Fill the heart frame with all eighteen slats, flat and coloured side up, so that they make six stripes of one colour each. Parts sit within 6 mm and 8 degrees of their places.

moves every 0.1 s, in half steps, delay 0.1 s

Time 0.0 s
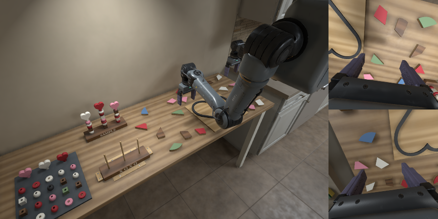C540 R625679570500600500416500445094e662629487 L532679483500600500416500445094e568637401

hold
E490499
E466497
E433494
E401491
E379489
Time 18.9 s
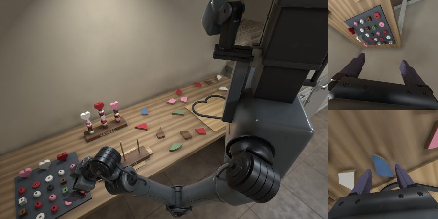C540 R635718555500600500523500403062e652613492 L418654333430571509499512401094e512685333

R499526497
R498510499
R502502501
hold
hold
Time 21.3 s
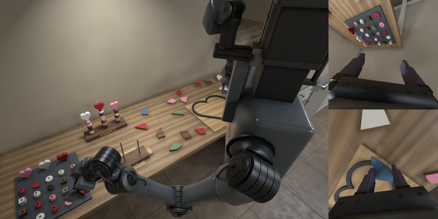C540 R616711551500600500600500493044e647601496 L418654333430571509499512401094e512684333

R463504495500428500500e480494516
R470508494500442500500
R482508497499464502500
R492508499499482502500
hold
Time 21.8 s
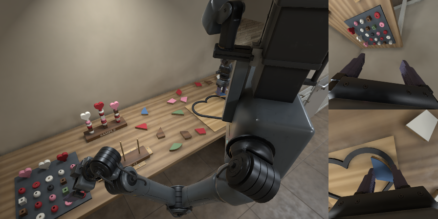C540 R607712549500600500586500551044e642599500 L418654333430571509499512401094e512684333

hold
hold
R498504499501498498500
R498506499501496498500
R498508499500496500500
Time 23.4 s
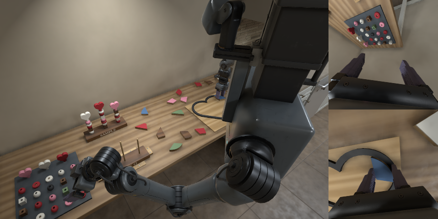C540 R607720549500600500583500556044e639601502 L418654333430571509499512401094e512684333

hold
hold
hold
hold
R500488500500500500507
R500476500
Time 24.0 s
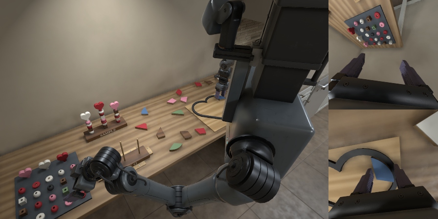C540 R607720549500600500583500556062e639601502 L418654333430571509499512401094e512684333

R493472495500502500500
R478474484500504500500
R453484467500510500500e506504496
R431494449500518500500e502512501
R411500434500522500500e492516509
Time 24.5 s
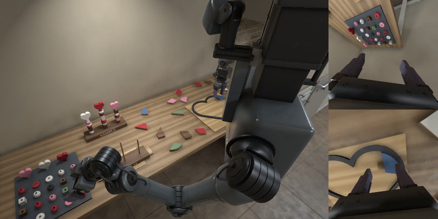C540 R600714544500600500586500551062e641600500 L418654333430571509499512401094e512684333

R400502424500526500500e479520519
R396500418500528500500e470522524
R397500415500528500500e459524530
R403500413498528499500e451530533
R404500413497528501500
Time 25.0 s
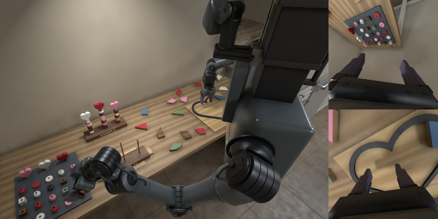C540 R572713522501600501596499528062e635605506 L418654333430571509499512401094e512684333

R409502409499526502500
R413500404500526500500
R418500402498528499500
R421500399498528499500
R427500397500528500500
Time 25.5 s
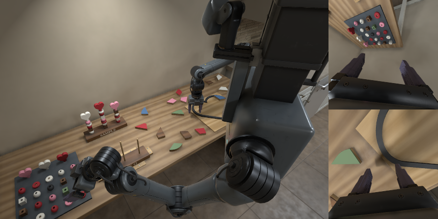C540 R548713495500600500600500502062e614614515 L418654333430571509499512401094e512684333

R431500392500528500500
R435502387500528500500e369534505
R438502386498528499500e360526492
R439498383498528499500e350510479
R444500381500528500500e338490461
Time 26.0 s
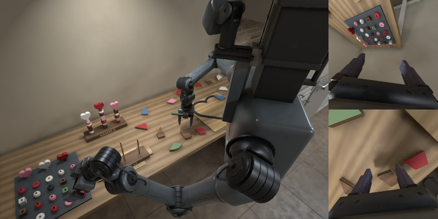C540 R530714464501600500597499476062e580624517 L418654333430571509499512401094e512685333

R447500380500528500500e335468443
R450504383498528499500e344452427
R460510400500524500500e373466422
R468516421500518500500e415500435
R481516448498512499500e455516459
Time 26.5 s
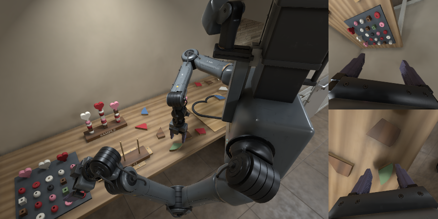C540 R517715434500600501589500454062e537617500 L418653333430571509499512401094e512684333

R491514475e480514481
R497508492e492504492
R499502497499500502500
hold
hold
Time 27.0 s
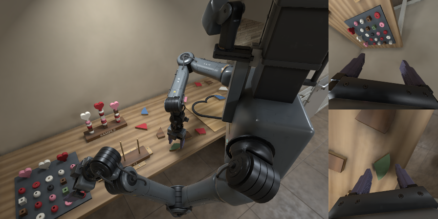C540 R515718429500600500587500450062e530619494 L418654333430571509499512401094e512685333

R501520503
R501536503500500500476
R502526501
R500510500
hold
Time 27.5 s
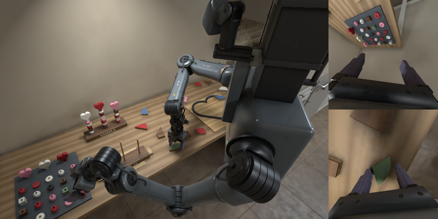C540 R515723429500600500587500450062e531622494 L418654333430571509499512401094e512685333

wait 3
R500500500500500500492
hold
hold
R500484500
R501466503500502500500
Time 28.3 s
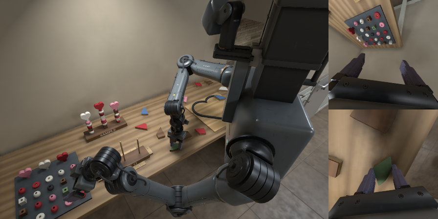C540 R515723429500600500587500450044e531623494 L418654333430571509499512401094e512685333

R502458512500506500500
R508460523501514498500
R517468553501532498500
R526480581500552500500
R535492606500566500500e611490571
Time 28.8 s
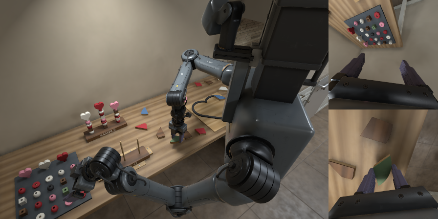C540 R517713438500600500576500435044e537617500 L418654333430571509499512401094e512685333

R540498619500574500500e633490570
R543500623500578500500e644492559
R550502622500580500500
R556502619500580500500
R558500618501578498500
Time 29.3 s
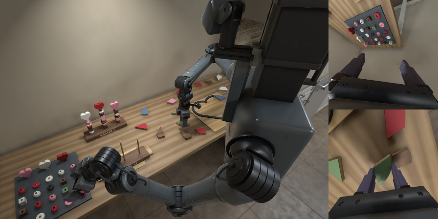C540 R530712471500600499512499401044e574615517 L418654333430571509499512401094e512684333

R562500615501578498500
R567500613502578501500
R572500611502578501500
R572500607500576500500
R562504589500566500500e577508472
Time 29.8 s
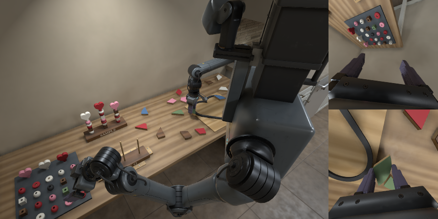C540 R548712502500600499441499420044e612616516 L418654333430571509499512401094e512684333

R548508571503552499500e554508480
R529510543501532498500e526504489
R517508522500516500500e509502495
Re503504497
hold
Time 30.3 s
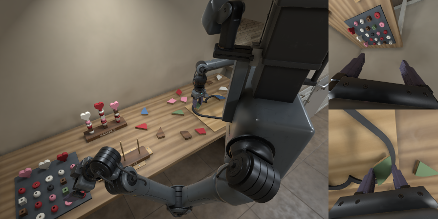C540 R557714516500600500416500445044e625617511 L418654333430571509499512401094e512684333

hold
R500500500
R500502500500500500500
R502502501500502500500
R501504503500504500500
R501512503
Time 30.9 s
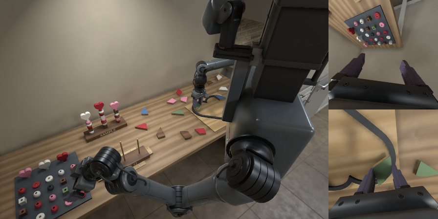C540 R557714516499600500416499446044e625618511 L418654333430571509499512401094e512684333

R502520501
R500524500
R498522499
R498514499
R496506500
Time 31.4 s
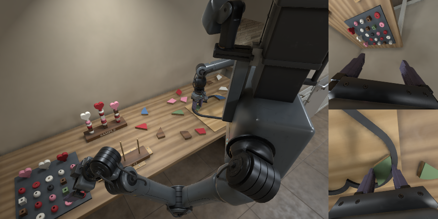C540 R557719517500600500415499447044e623618512 L418654333430571509499512401094e512684333

hold
hold
hold
R500500500500500500511
hold
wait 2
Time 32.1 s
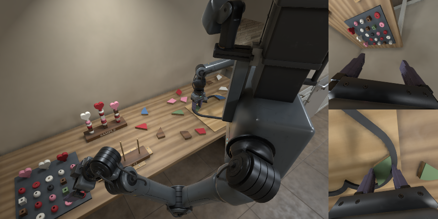C540 R557720517500600500415499447044e622617512 L418654333430571509499512401094e512684333

hold
hold
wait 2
R500486500500500500507
R500474500
R492472499500494500500
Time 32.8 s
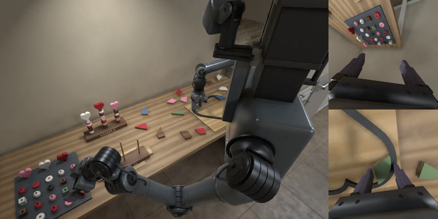C540 R557718517499600500415499447055e623617512 L418654333430571509499512401094e512684333

R480474496500484500500
R455482489500464500500
R428494485501444498500
R408500480500430500500
R400504479500422500500
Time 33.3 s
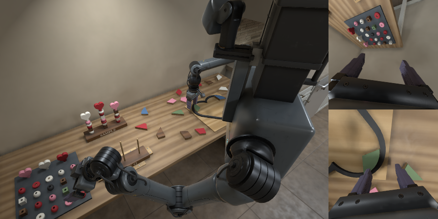C540 R545714514500600500438500422062e615616515 L418654333430571509499512401094e512684333

R411510479500428500500
R426516484500442500500
R455518489500464500500
R478514495500482500500
R494508499
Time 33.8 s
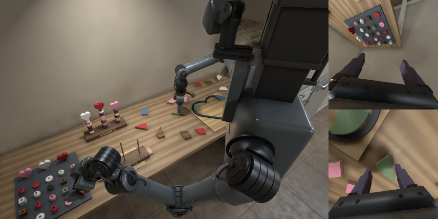C540 R525717509500600500486500401062e591616519 L418654333430571509499512401094e512684333

hold
hold
R498518499500500500500
R497534497500498500476
R497526497e487498501
